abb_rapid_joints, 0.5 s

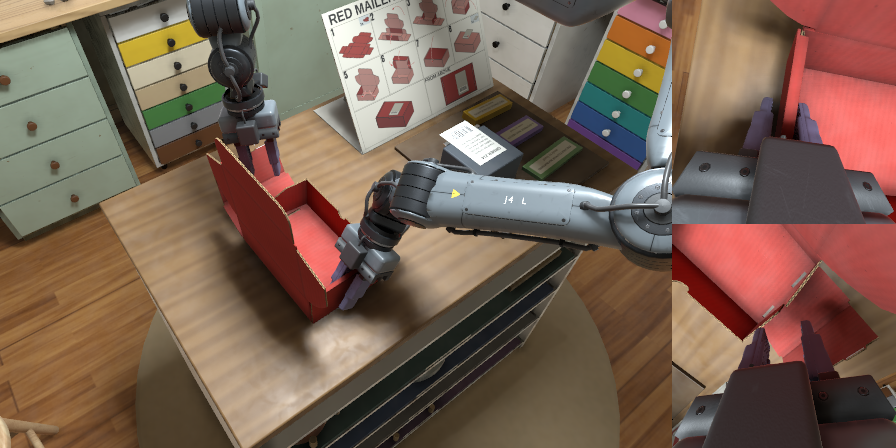R joints 83 36 -104 94 -62 1 92, 491 -141 122, -1 22 -98, 82 -55 -13, 38. L joints 55 33 -93 98 -41 -58 130, 499 114 26, 54 1 -84, 2 -100 0, 27. Torso joints 711. Base. Camera 780 481 787, -37 -51 -78, -81 59 0
T_ROB_R: MoveAbsJ [83.4,35.8,-104.4,93.7,-61.6,0.9,91.6], vmax, fine, tool0;
T_ROB_R: g_MoveTo 38.2;
T_ROB_L: MoveAbsJ [54.9,33.0,-93.2,97.6,-40.8,-57.6,129.6], vmax, fine, tool0;
T_ROB_L: g_MoveTo 26.8;
Set_torso [710.8];
Set_base [0.0,0.0,0.0];

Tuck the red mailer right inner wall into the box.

T_ROB_R: MoveAbsJ [79.7,44.0,-98.9,98.1,-58.4,0.1,106.4], vmax, fine, tool0;
T_ROB_L: MoveAbsJ [55.3,33.3,-95.8,97.7,-36.0,-57.9,127.7], vmax, fine, tool0;
T_ROB_L: g_MoveTo 0.0;
Set_base [-0.1,0.0,0.0];
